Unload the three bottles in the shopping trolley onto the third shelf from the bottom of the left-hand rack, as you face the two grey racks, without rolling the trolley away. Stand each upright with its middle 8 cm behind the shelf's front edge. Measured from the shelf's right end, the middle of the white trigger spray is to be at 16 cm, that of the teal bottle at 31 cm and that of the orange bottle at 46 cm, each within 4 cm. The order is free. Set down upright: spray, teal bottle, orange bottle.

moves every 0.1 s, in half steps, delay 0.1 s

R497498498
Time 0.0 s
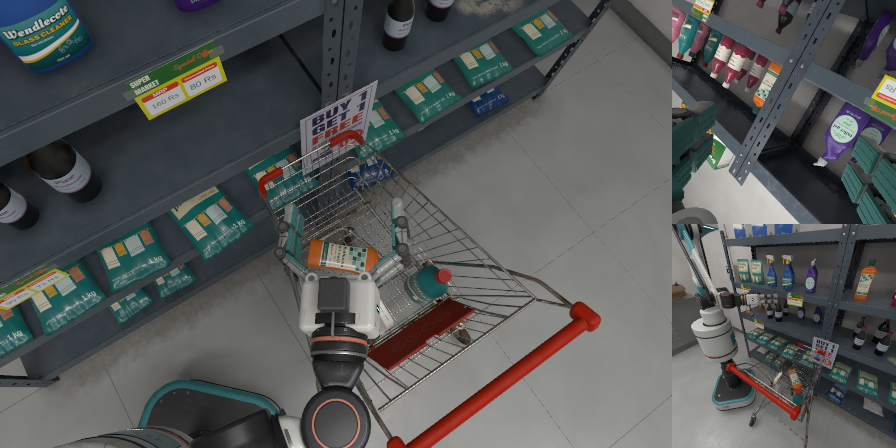C570 R508638302505507600404526503120e432554208

R497500498
R498508499e500512500
R498520499e500524500
R498530499e498534499
R498536496e502540501
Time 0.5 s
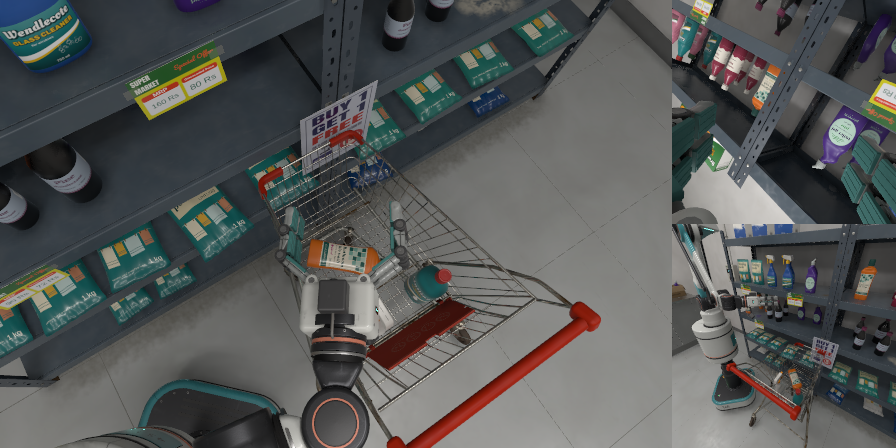C570 R508642303505507600404526503120e433557208

R498546496e508544503
R497548498e511544505
R498544499e508542503
R498536499e500540500
R497534498e498540499
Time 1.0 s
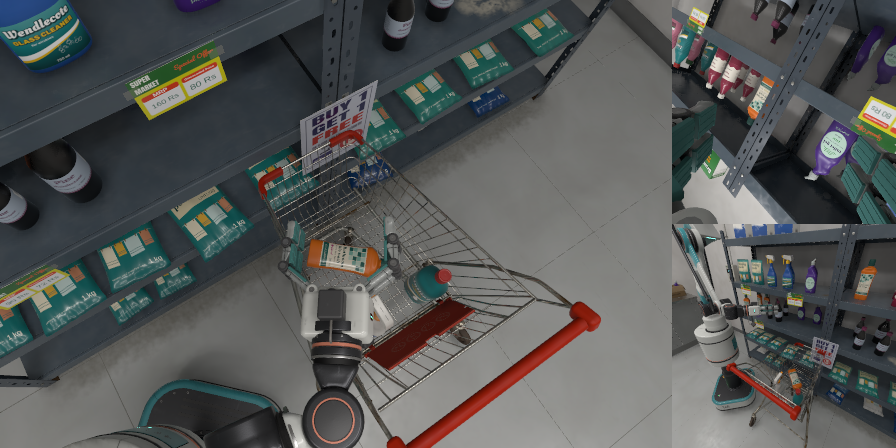C570 R508655302505507600404526503120e434568209

R497540498e502542501
R498538499e502542501
R498536499e500540500
R497538498e502540501
R500538497e503540502
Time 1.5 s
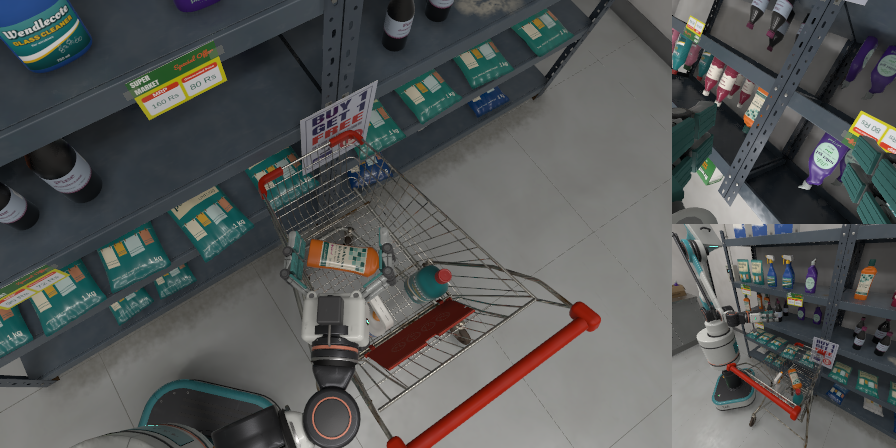C570 R508668302505507600404526503120e434582209

R500538497e502540501
R497536498e500540500
R497536498e498540499
R498536499e500540500
R498536499e500540500
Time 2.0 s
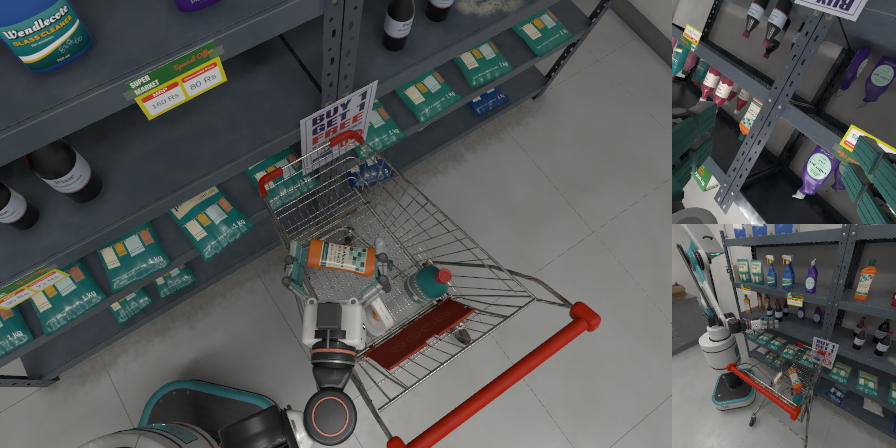C570 R508679302505507600404526503120e434593209

R498538499e500540500
R497534498e498538499
R498524499e488536496
R497514498e486526495
hold
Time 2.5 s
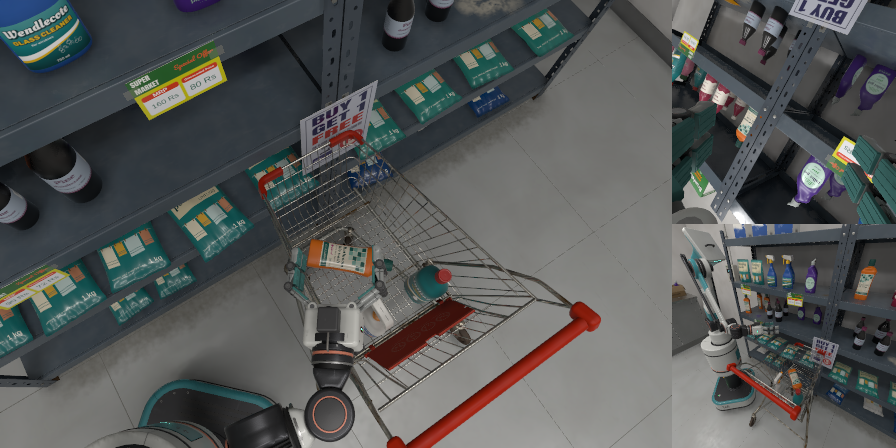C570 R508687303505507600404526503120e433602208

R500498497
hold
hold
hold
R502512501491500499460
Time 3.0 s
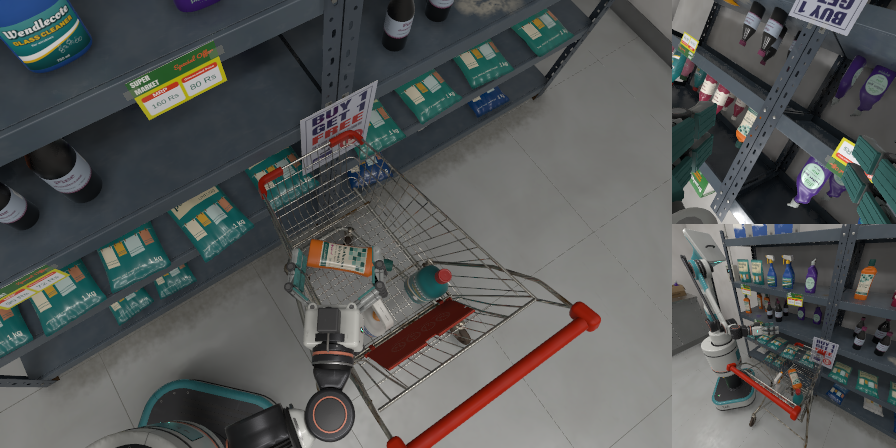C570 R508687302505507600404526503120e432603208

R506530505480500498500
R511546508466502495500
R516560509456502495500
R520572507446502496500
R525580506440502494500
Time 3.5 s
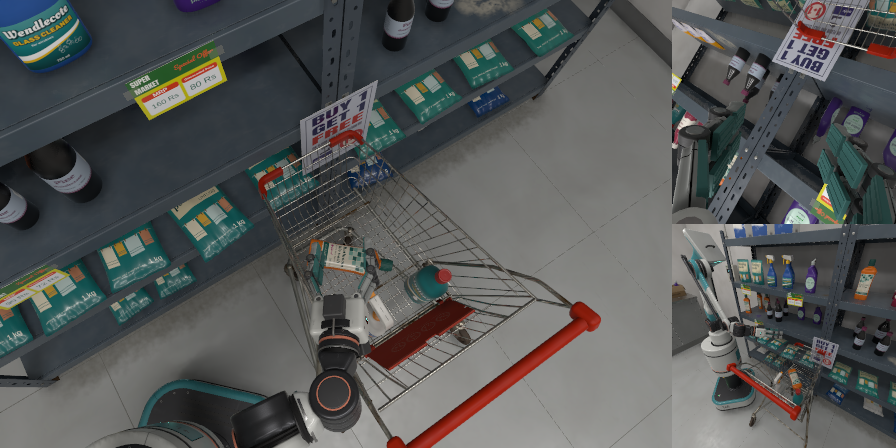C570 R512703305506541591405529494080e431603208

R525580503439502493500
R526578499438502494500
R527574497438502494500
R527572497436502493500
R526570494436502493500
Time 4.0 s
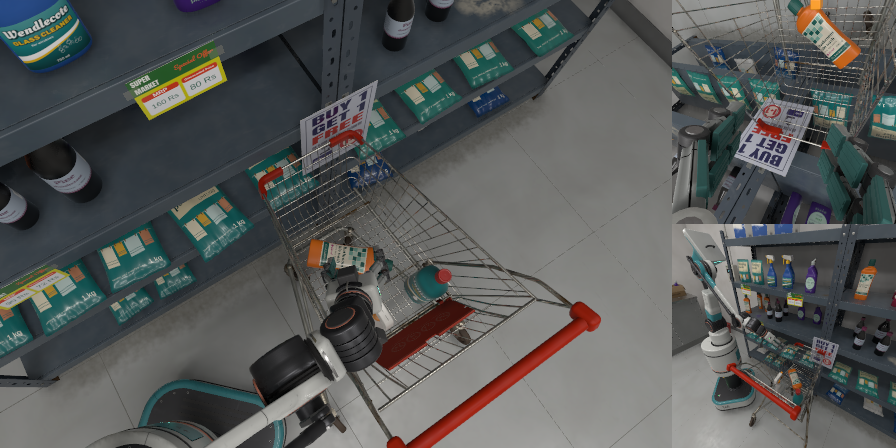C570 R520725306512584553406527477080e437605216

R526566492439502493500
R524562490439504493500
R523560492436504493500
R523558492436504496500
R524556490438504494500
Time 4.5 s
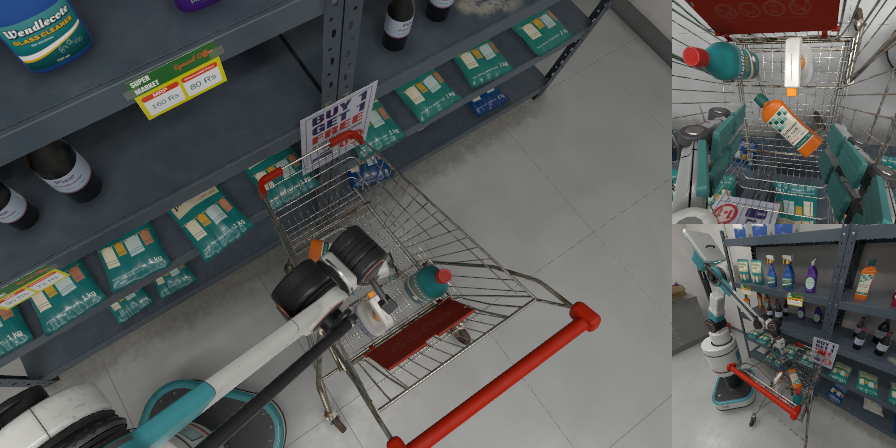C570 R528743304519598496407516467080e450615237

R524554490439502495500
R520552492441504496500
R517550493446504496500
R514548491454502496500
R510546490462502497500
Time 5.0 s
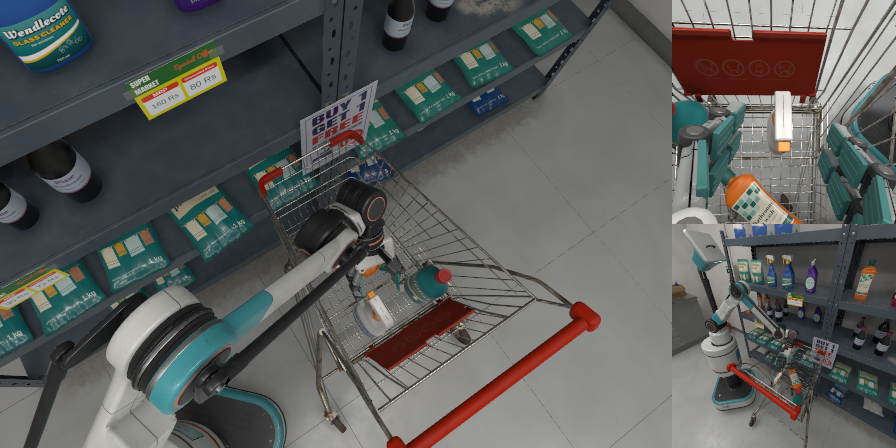C570 R535758302523582447407503464080e463637261

R509546491470502498500
R506540492478502499500
R502530494487502501500
R499514494
hold
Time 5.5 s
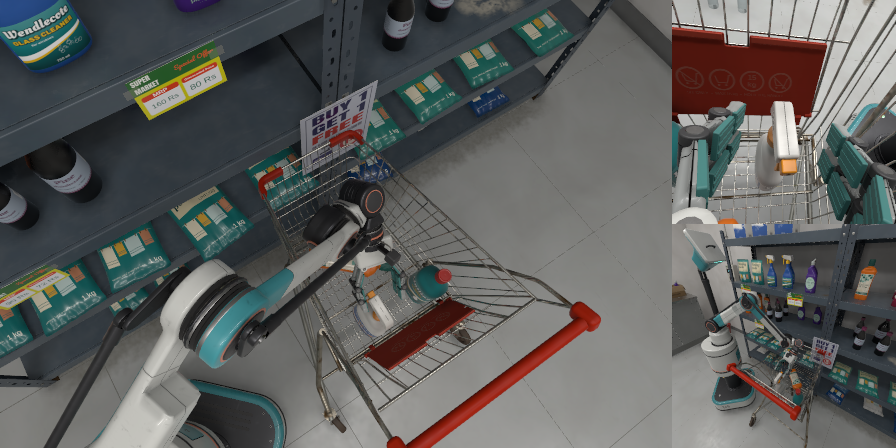C570 R537768300523571433406498466080e468651270

R498496499500500500500
hold
R498500499
R498512496
R500528490
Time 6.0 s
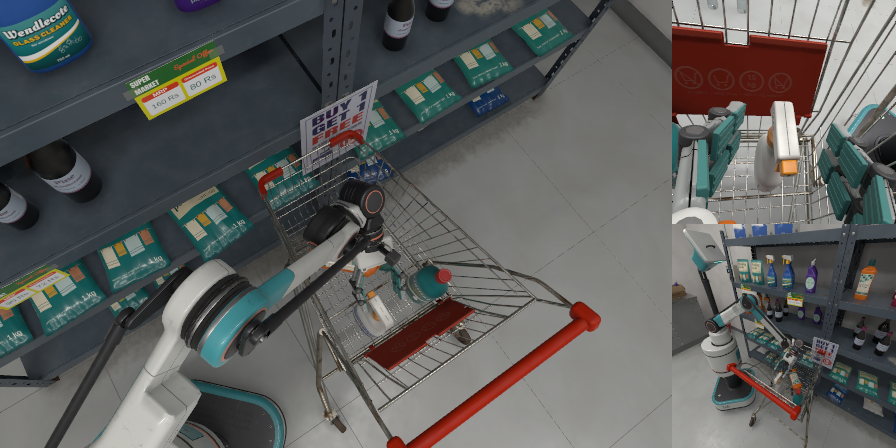C570 R537769300523571433406498466080e468651271

R502546487
R502558484500502500500
R503562482
R503560482
R502552484
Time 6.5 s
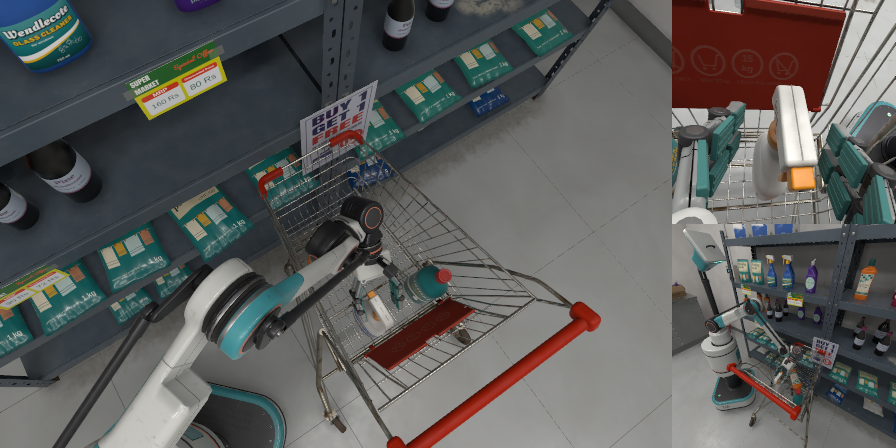C570 R538785295522571433406498466080e473662274

R501540488
R501528491
R500520493
hold
hold
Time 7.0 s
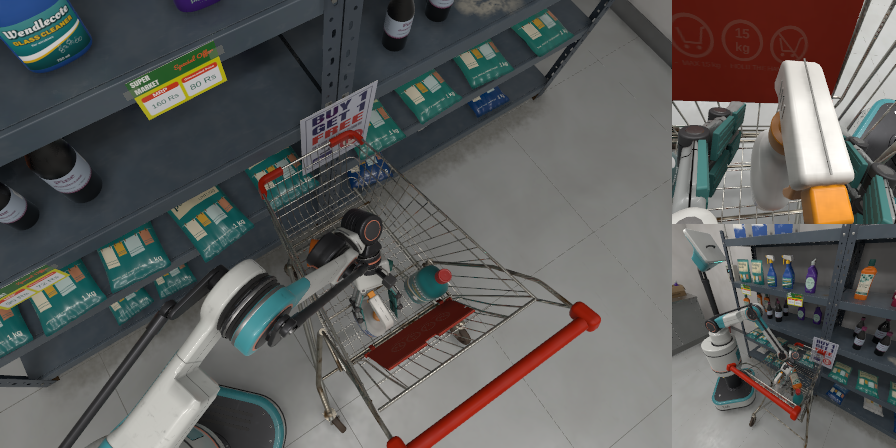C570 R538794293522571433406498466080e475668275

hold
hold
R498498499
hold
R497496498
R497494498
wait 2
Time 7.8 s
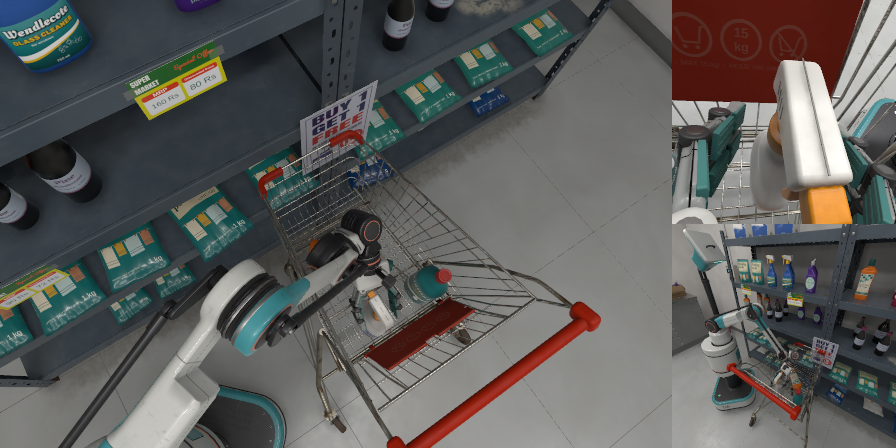C570 R538793293522571433406498466080e475667275

hold
R498496499500500500460
R498496499500500500460
R498498499500500500460
hold
R498496499500500500460
R498496499500500500460
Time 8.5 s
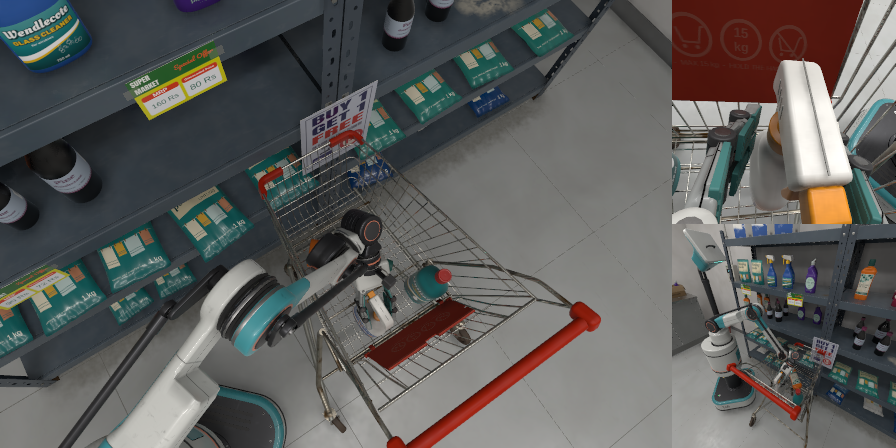C570 R538793293522571433406497466035e475667275

hold
hold
R495486504
R492470511
R486446519500498497500
R483420527498492496500
